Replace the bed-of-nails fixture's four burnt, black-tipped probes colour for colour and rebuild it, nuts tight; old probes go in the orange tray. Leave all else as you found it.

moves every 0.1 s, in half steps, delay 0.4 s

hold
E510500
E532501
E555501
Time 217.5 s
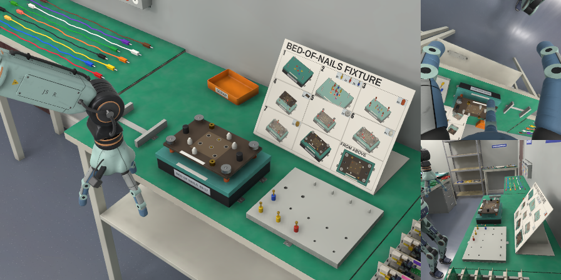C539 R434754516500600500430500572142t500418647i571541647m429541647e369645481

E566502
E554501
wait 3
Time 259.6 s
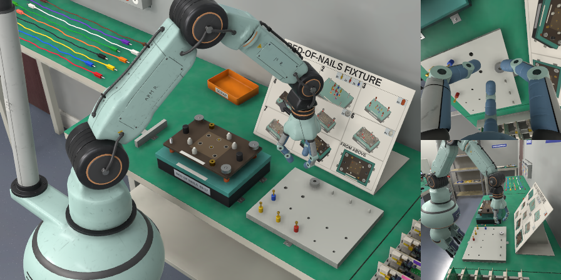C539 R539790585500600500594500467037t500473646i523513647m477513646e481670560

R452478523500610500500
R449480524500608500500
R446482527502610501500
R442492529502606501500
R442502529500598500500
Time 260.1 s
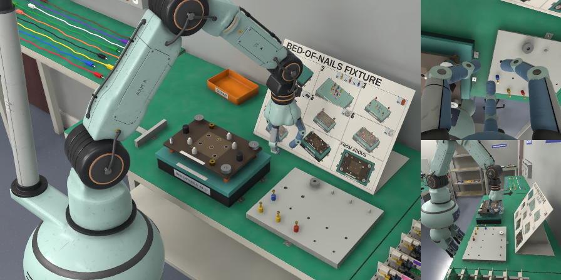C539 R528784591500600500531500405037t500473646i523513647m477513646e471663561

R456520521500578500500
R472534514502556501500
R488538506502530501500
R497534500
R500526500500502500500
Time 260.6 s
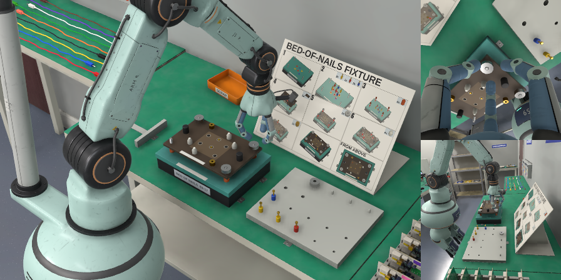C539 R514784598501600500444500417037t500473646i523513647m477513646e463659562

R502516501
hold
R500502500
hold
hold
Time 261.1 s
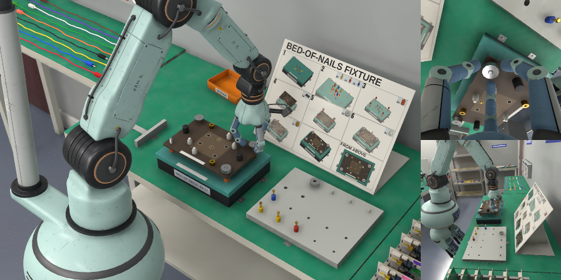C539 R512791598500600500433500426037t500473646i523513647m477513646e467662565

Rt500504500i496498500m504498500
R500500500500498500500
Rt500504500i496498500m504498500
R501500498500498500500t500504500i496498500m504498500
R501502498500496500500t500504500i496498500m504498500
R500502500500486500500t500504500i496497500m504498500
R500500500499448502500t500499500i496497500m501500500
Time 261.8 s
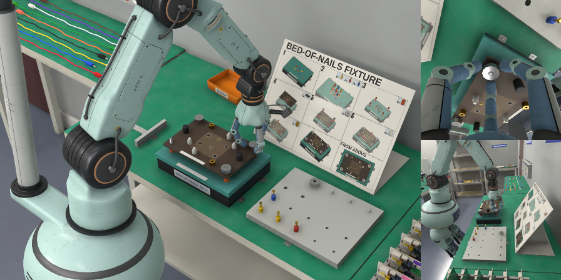C539 R512792598500600500434500425030t500477646i520511647m480512647e467662565

R500500500499406502500t500503499i496498498m504498498
R500500500500386500500t500508497i490494495m511495495
R500500500501380498500t500513494i485490490m516491491
R499500502500378500500t500513494i485488490m516491491
R499498502500380500500i486488491m515491492
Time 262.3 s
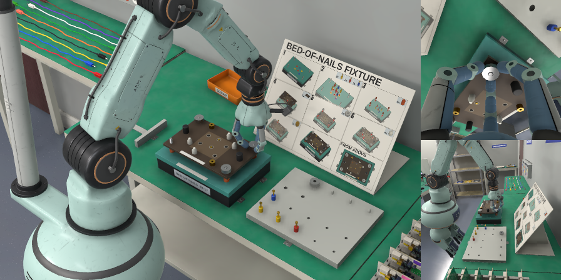C539 R512792598499600500457500410024t500479647i516510647m482510647e467663565

R499498502500380500500m514491492
R500498500500380500500
R500498500500382500500
R497498500500380500500
R497498500500378500500
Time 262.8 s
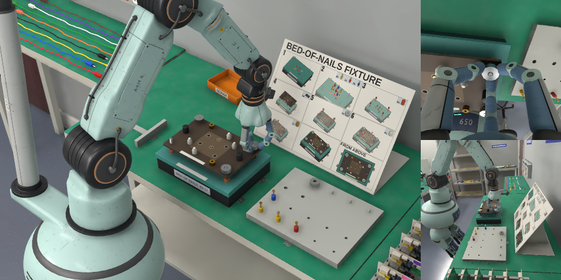C539 R512792598500600500571500429020t500481646i514511646m484509646e467662565

R498498499498380499500
R498498499498382499500i487487491
R498498499499380502500
R498498499499380502500
R498498499500380500500
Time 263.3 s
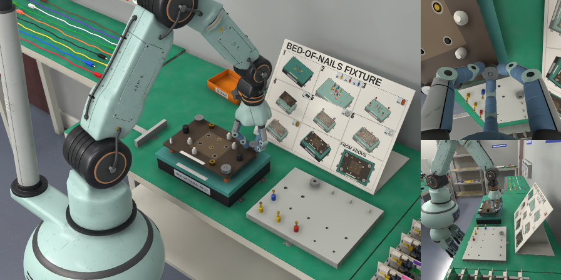C539 R512792598500600500595500532020t500481646i514511646m484509646e467662565

R498498499500380500500
R500498497500380500500
R500498497500378500500
R500498497498380499500i488486491
R501498498498380499500
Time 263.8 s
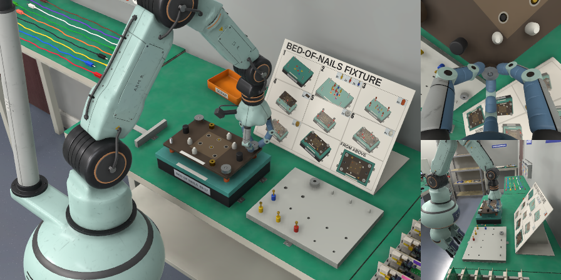C539 R512792599500600500523500597020t500481646i514511646m484509646e467662565

R501498498500382500500
R501498498500382500500
R501498498500380500500
R501498498500378500500
R501498498500386500500
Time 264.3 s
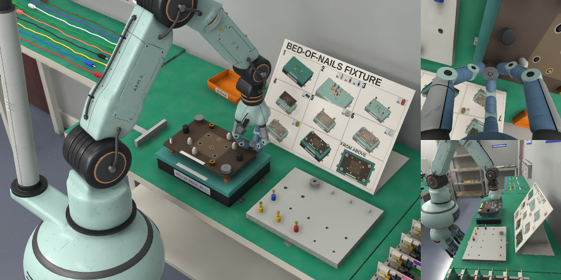C539 R512792599500600500423500563020t500481646i515510646m485509646e467662565

R503498500500428500500
hold
hold
hold
R502500501500506500500t500506497i494493496m507495496
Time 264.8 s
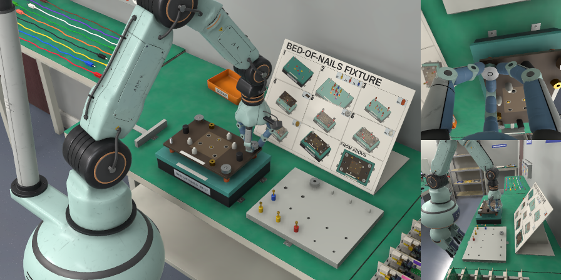C539 R512792598499600500407500464020t500481646i515510646m484509646e467662565

R502500501500518500500t500499500i499500500m501500500
R502500501501558498500t500498500i502501500m498501500
R501500498501598498500t500496500i503502500m496501500
R500500500500616500500t500497500
R500502500499620502500
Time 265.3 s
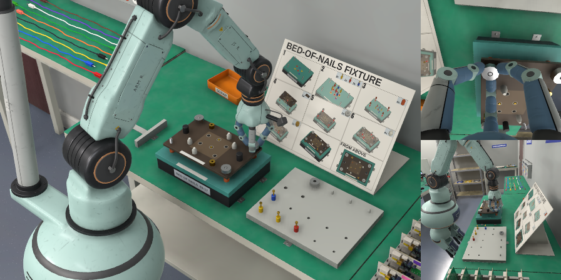C539 R512792598499600500406499465022t500480646i515510646m484510646e467662565

R500502500500620500500i502501500
R500500500500622500500m499501500
R500498500500622500500i502500500
R500500500500620500500
R500500500500618500500
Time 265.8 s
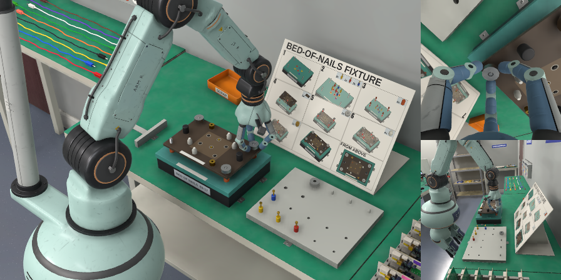C539 R512792598500600500415500552029t500476646i518512646m481511646e467662565

R500500500500620500500i501500500
R500500500500622500500
R500500500500622500500
R500500500503620500500
R500500500501620498500t500499500
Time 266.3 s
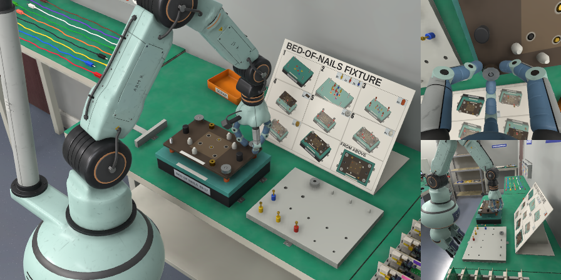C539 R512792598500600500510500600031t500476646i520512646m480512646e467662565

R500500500500622500500
R500500500502620501500
R500500500502620501500
R500500500500620500500
R500500500500620500500
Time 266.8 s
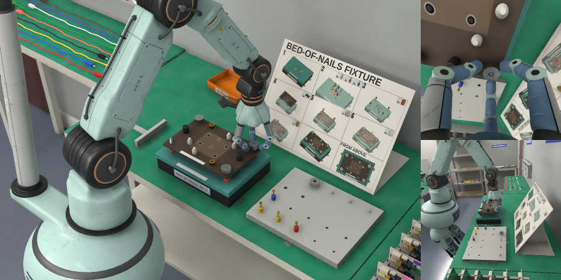C539 R512792598500600500594500534032t500476646i521512646m480512646e467662565

R500500500500620500500
R500500500500622500500
R500500500500620500500
R500500500500620500500
R500500500500622500500
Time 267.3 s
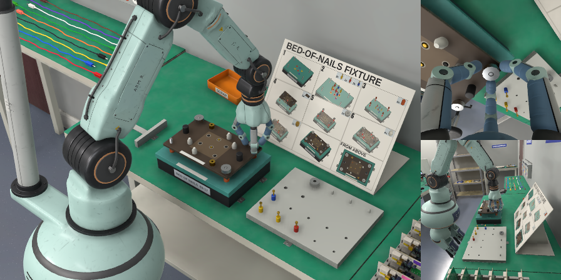C539 R512792598500600500563500422032t500476646i521512646m480512646e467662565

R500500500500620500500
R500500500500612500500
R500500500500570500500
R500500500500526500500
hold
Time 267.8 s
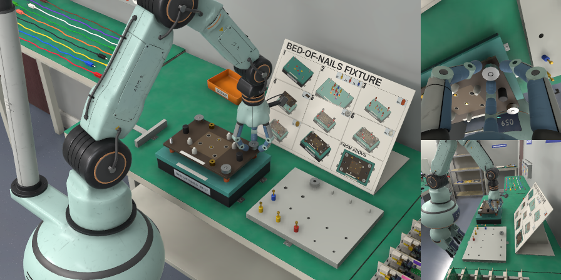C539 R512792598499600500457500410032t500476646i521512646m480512646e467662565

hold
Rt500504500i496497500m503498500
R500500500498498499500
R500500500500494500500t500504500
R500500500500486500500t500504500i496498500m503498500
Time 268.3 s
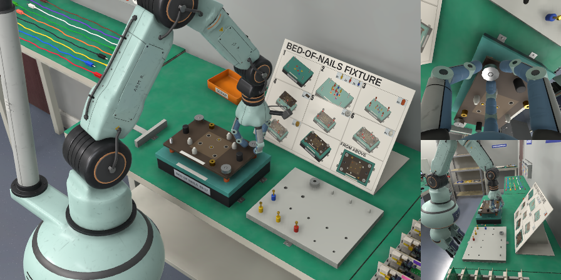C539 R512792598499600500431500428032t500476646i521512646m480512646e467662565

R500500500500446500500t500499500i496498500m499500500
R500500500500404500500t500499500i499500500m500500501
R500500500500382500500t500505498i494495496m507497497
R500500500500380500500t500511496i488491493m512493494
R499500502500380500500t500514494i484489490m516491491
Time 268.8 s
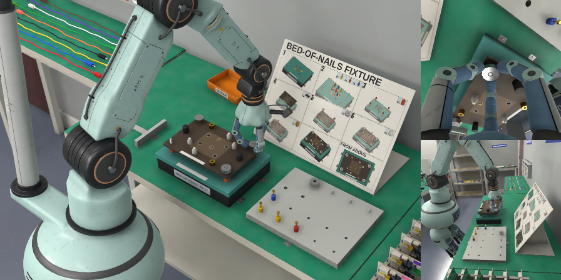C539 R512792598500600500445500416024t500480647i516510647m482510647e467662565

R500500500500380500500m515492492
R500500500500378500500
R498498499500378500500i485490492
R498498499500380500500
R500500500500382500500
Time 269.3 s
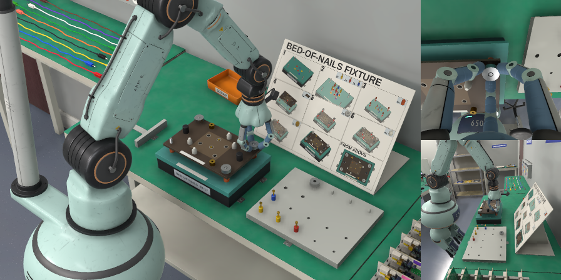C539 R512792598500600500550500414021t500481646i515510646m483509646e467662565

R500500500500380500500
R500498500498378499500
R500498500498380499500
R500500500500380500500
R501500498500380500500
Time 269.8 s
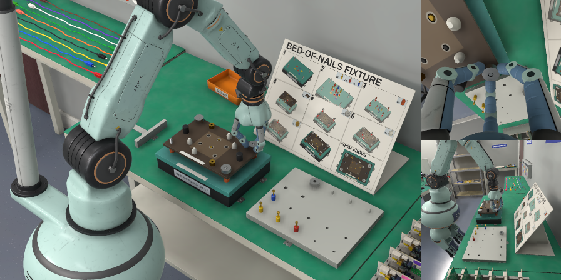C539 R512792598500600500600500509021t500481646i515510646m483509646e467662565

R501498498500378500500
R500498500498380499500
R500500500498378499500
R500500500500378500500
R500498500499380502500
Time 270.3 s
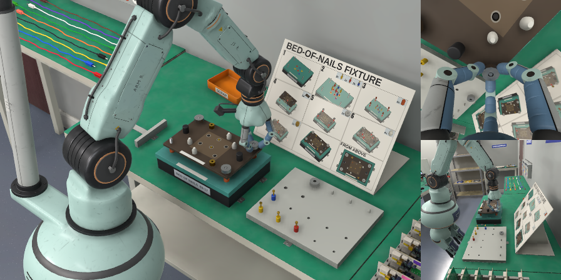C539 R512792598500600501525499597021t500481646i515511646m483509646e467662565

R500500500498378499500
R500500500500380500500m516494492
R500498500500380500500
R500500500500380500500
R500500500500378500500
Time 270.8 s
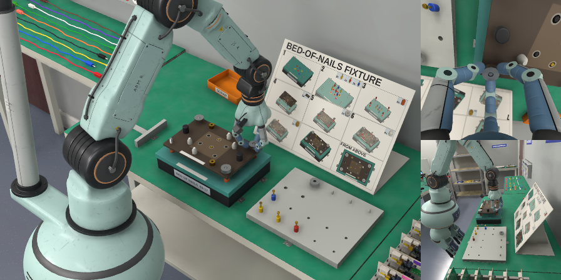C539 R512792598500600500431500573021t500481646i515511646m483509646e467662565

R500498500500388500500
R500500500500430500500
R500500500500472500500
Rt500510495i487493493m513495494
Rt500508497i490494495m510496496
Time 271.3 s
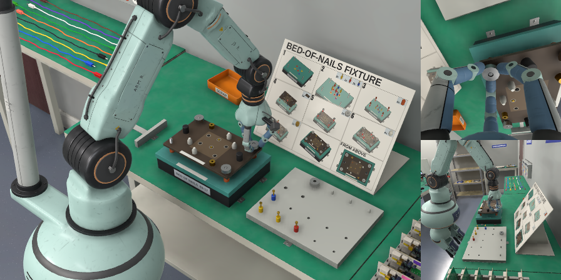C539 R512792598500600500404500472021t500481646i515510646m484509646e467662565

Rt500506498i492495497m508497497
R500500500500506500500t500502499i497498499m503499499
R500502500500518500500t500499500i501500500m499500500
R500502500500556500500t500497500i502501500m498501500
R500502500500596500500t500497500i502501500m498501500
R500502500500616500500
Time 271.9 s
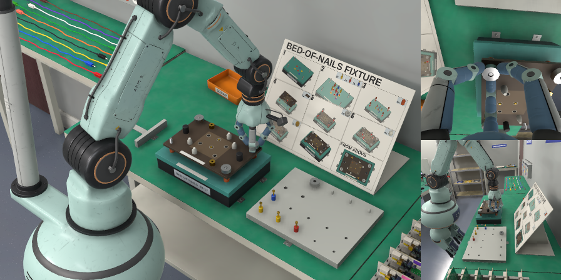C539 R512792598500600500408500461022t500480646i515511647m483510646e467662565

R499500502500620500500t500499500
R500500500500622500500
R500500500500620500500i502501500m499500500
R500500500500620500500
R500500500500620500500i502501500
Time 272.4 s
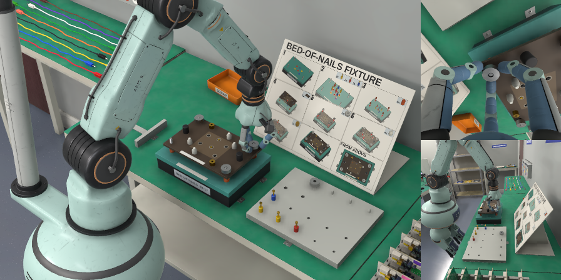C539 R512792598500600500410500543028t500477646i518512647m481511646e467662565

R500500500500620500500t500499500m499501500
R500500500500620500500
R500500500500620500500
R500500500500620500500
R500500500500620500500
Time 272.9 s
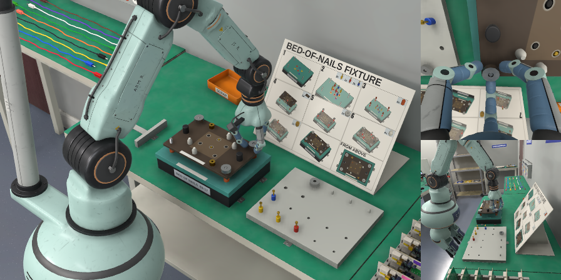C539 R512792598500600500488500599030t500477646i520513647m480511646e467662565

R500500500500620500500
R500500500501620498500
R500500500501620498500
R500500500500622500500
R500500500502620501500
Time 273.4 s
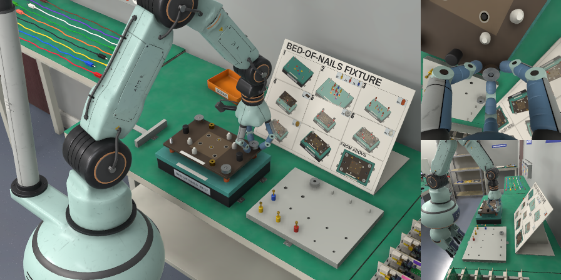C539 R512792598500600500584500554032t500476646i520513647m479512646e467662565

R500500500500622500500
R500500500500622500500
R500500500500620500500
R500500500501620498500
R500500500501618498500
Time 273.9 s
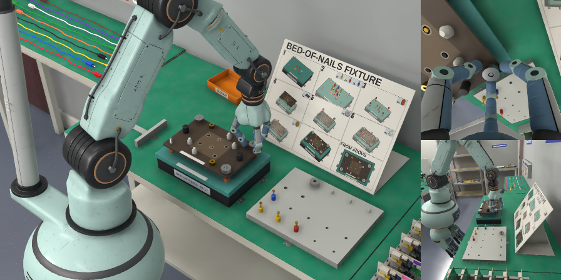C539 R512792598500600500585500447032t500476646i520513647m479512646e467662565

R500500500500620500500
R500500500500622500500
R500500500500612500500
R500500500500570500500
R500500500500526500500
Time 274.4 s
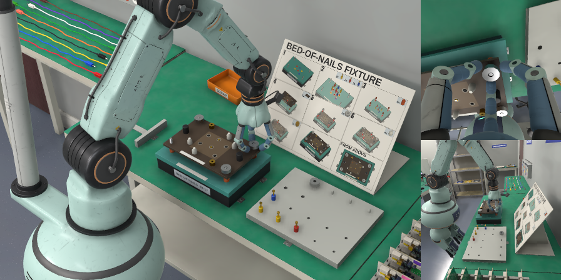C539 R512792598500600500490500401032t500476646i520513647m479512646e467662565

R500500500500504500500
hold
Rt500504500i495496499m504498500
hold
R500500500500498500500t500504500i496496500m504497500
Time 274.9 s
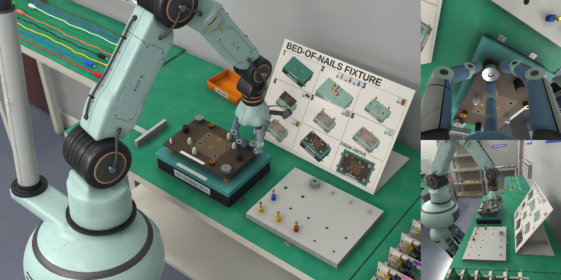C539 R512792598500600500431500427032t500476646i520513647m479512646e467662565

R500500500500496500500t500504500i501500500m504497500
R500500500500486500500t500501500i499499500m501499500
R500500500500446500500t500505498i492495496m507496497
R500500500500404500500t500508496i487492494m511494494
R500500500500384500500t500509496i487491493m512494494
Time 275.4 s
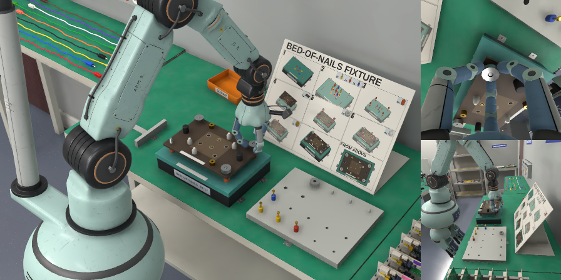C539 R512792598500600500432500426024t500480647i517510647m483510647e467662565

R500498500500378500500t500510495i486491492m514494493
R500498500500380500500t500511495i485490491m515493492
R499498502500380500500t500512495i484490491m516493492
R499498502500380500500
R500498500500380500500
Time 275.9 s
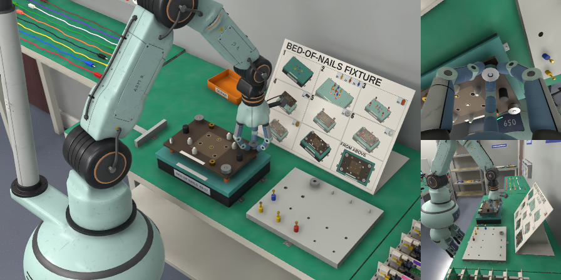C539 R512792598500600500509500400022t500481646i516510646m484509646e467662565

R500498500500380500500
R498498499500380500500
R498498499500380500500
R500498500498380499500
R500498500498380499500
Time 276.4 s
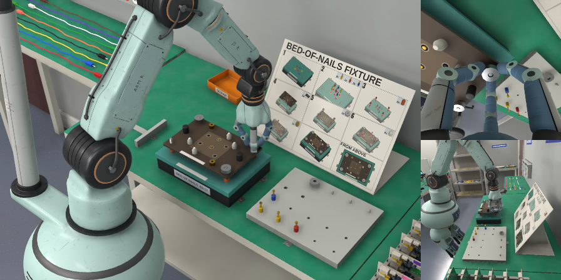C539 R512792598500600500597500475021t500481646i516510646m484510646e467662565

R500498500500378500500
R501498498499378502500
R501498498500380500500
R500498500500380500500
R500498500498378499500
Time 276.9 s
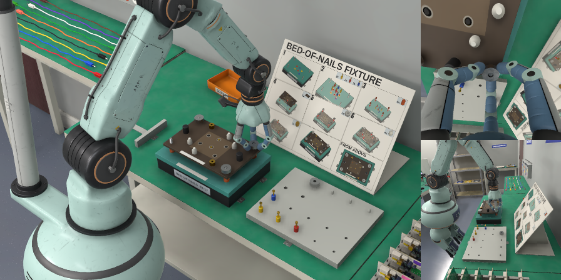C539 R512792599500600500572500569021t500481646i516510646m484510646e467662565

R500498500498378499500
R500498500500378500500i485489491
R501498498500378500500
R501498498500380500500
R500498500500380500500
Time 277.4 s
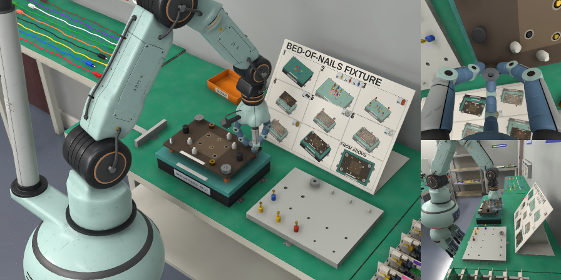C539 R512792598500600500470500595021t500481646i516510646m484510646e467662565

R500500500500378500500
R500498500498378499500
R500498500498388499500
R500500500500428500500
hold
